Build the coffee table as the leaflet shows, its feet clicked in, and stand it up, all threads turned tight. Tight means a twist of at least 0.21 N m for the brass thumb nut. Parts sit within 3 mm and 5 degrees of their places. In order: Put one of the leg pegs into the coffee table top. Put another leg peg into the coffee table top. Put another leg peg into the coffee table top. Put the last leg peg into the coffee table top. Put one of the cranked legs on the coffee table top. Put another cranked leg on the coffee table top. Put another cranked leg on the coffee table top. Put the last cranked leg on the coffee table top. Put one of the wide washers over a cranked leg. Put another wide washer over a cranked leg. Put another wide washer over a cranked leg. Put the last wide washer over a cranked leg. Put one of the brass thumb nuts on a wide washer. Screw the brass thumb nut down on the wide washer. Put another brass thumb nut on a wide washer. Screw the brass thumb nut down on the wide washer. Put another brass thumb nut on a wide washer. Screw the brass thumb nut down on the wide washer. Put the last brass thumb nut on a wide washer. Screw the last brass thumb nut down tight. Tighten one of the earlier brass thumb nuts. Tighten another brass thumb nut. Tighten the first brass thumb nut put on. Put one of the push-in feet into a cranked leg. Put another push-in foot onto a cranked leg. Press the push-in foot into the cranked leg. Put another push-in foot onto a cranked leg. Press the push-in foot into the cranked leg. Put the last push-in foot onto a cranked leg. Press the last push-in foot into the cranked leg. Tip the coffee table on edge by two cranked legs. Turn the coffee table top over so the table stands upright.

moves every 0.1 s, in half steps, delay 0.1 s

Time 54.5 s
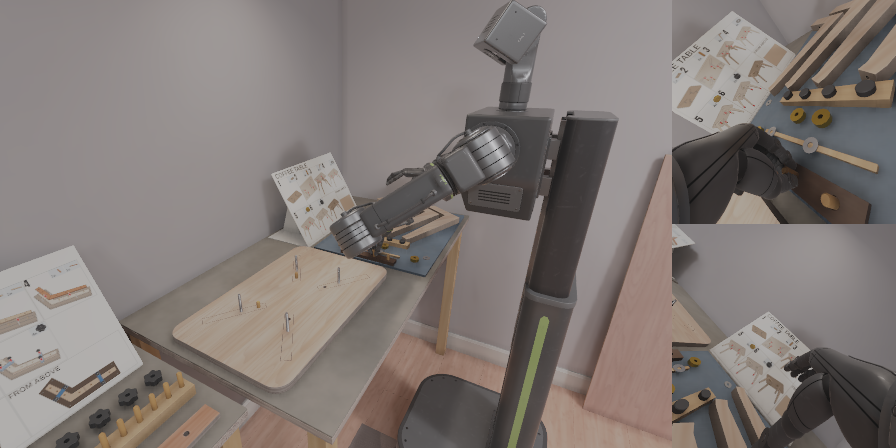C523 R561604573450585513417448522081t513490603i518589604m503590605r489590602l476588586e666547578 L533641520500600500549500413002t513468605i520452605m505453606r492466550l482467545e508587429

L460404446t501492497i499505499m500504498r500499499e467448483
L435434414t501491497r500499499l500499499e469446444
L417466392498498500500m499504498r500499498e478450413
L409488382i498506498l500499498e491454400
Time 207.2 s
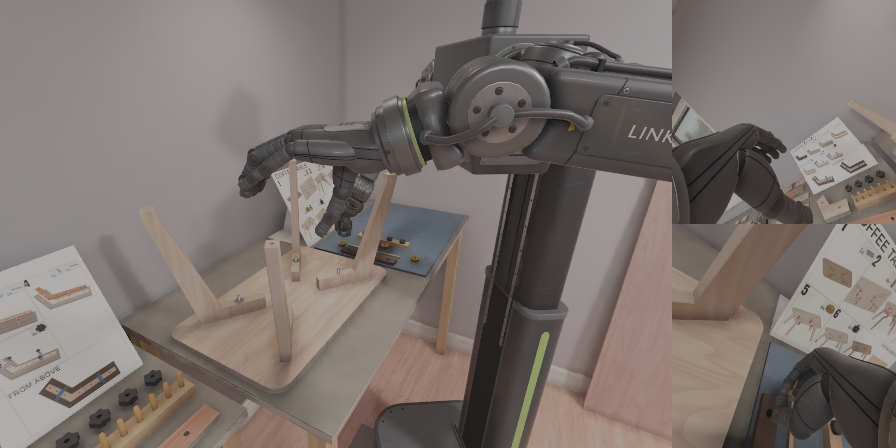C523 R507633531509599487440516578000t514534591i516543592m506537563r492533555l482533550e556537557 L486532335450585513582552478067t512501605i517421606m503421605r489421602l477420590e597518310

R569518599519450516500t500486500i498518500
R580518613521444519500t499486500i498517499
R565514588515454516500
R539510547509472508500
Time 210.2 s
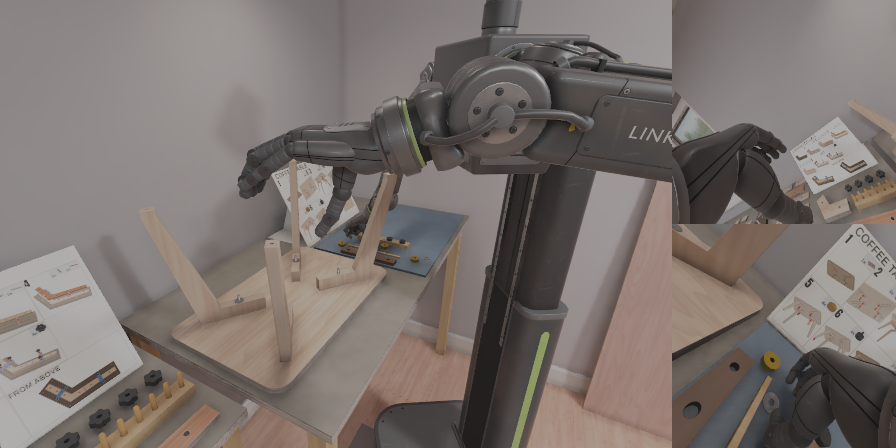C523 R519645547498600501415498552021t513516591i514563591m506537563r492533555l482533550e562536558 L486532335450585513582552478067t512501605i517421606m503421605r489421602l477420590e597518310

R497516497
R498516498
R498516498
R498516498
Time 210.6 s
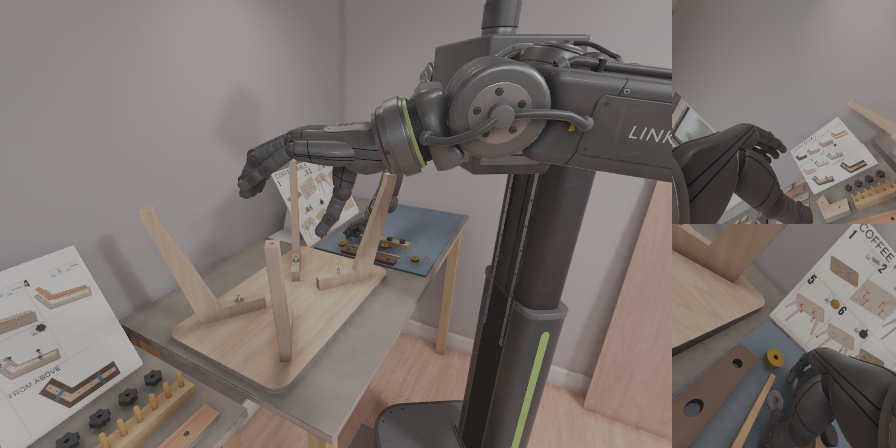C523 R519647547498600501415498553021t513516591i514563591m506537563r492533555l482533550e563538557 L486532335450585513582552478067t512501605i517421606m503421605r489421602l477420590e597518310

R497516497
R497514497
R497514497
R497514497
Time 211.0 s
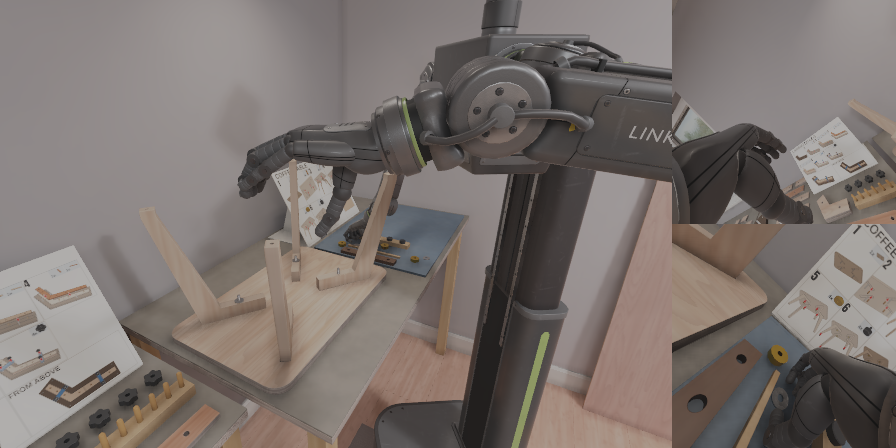C523 R519649547498600501415498553021t513516591i514563591m506537563r492533555l482533550e563540557 L486532335450585513582552478067t512501605i517421606m503421605r489421602l477420590e597518310

R497512497
R498500498
Rt501499500
R496500499
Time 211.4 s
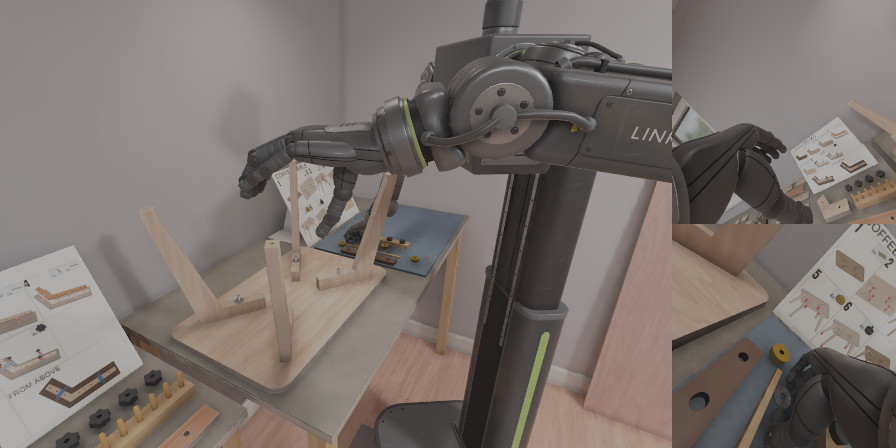C523 R520650547498600501415498553021t513516591i514563591m506537563r492533555l482533550e563541556 L486532335450585513582552478067t512501605i517421606m503421605r489421602l477420590e597518310

L497504495
hold
hold
Rt500503500i500498500
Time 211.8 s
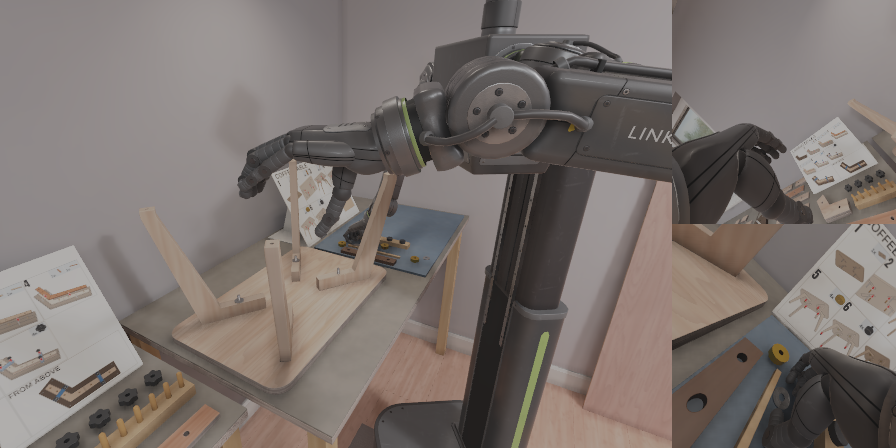C523 R519650547498600501415498553022t514516590i514563591m506537563r492533555l482533550e563541556 L486532335450585513582552478067t512501605i517421606m503421605r489421602l477420590e597518310

Rt500505500i500495500
hold
Rt500503500i500496500
Rt500502500i500496500
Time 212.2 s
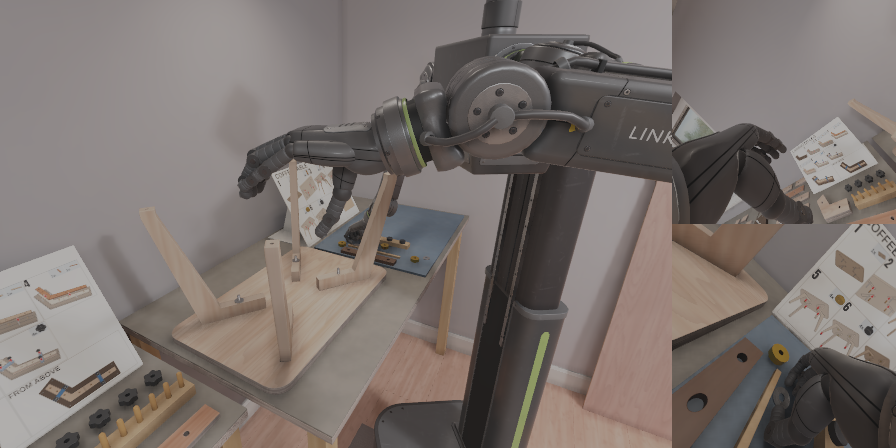C523 R519650547498600501415498553015t514520590i514558591m506537563r492533555l482533550e563540556 L486532335450585513582552478067t512501605i517421606m503421605r489421602l477420590e597518310

Ri500496500
Rt501502500i501496500
Rt501503500i501496500
Rt500504500i500496500
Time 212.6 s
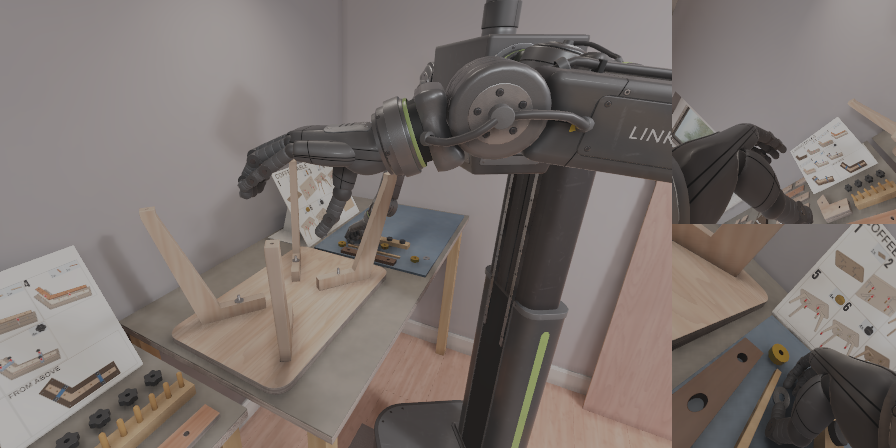C523 R519650547498600501415498553010t515523590i515554591m506537563r492533555l482533550e563540556 L486532335450585513582552478067t512501605i517421606m503421605r489421602l477420590e597518310

Rt500499500i500499500
Rt500502499i500497499m500500498r500501499l500500499
R498504498t500504498i501496498m500500497r500500497l501500498
Ri501496498
